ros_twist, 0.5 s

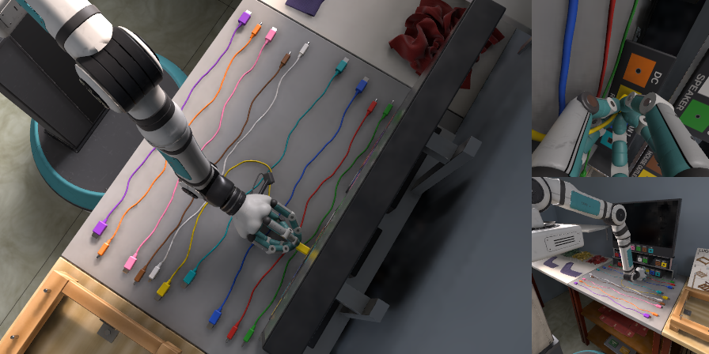R 734 -96 36, 94 0 -34, 27 -59 76, 3, tips 0 -11 145, 11 -5 145, 6 7 143, -5 5 142, -11 -2 144. Base. Camera 748 -244 1274, -11 19 -98, 85 53 1

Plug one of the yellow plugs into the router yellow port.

twist: {linear: {x: -0.033, y: -0.001, z: 0.008}, angular: {x: 0.01, y: 0.13, z: 0.00}}
gripper: {position: 0.041}
thumb: {thumb_x: 0.000, thumb_y: -0.056, thumb_z: 0.014}
index: {index_x: 0.066, index_y: -0.021, index_z: 0.023}
middle: {middle_x: 0.037, middle_y: 0.050, middle_z: 0.020}
ring: {ring_x: -0.039, ring_y: 0.053, ring_z: 0.022}
little: {little_x: -0.065, little_y: -0.020, little_z: 0.021}
cmd_vel: {linear: {x: 0.000, y: 0.000}, angular: {z: 0.000}}
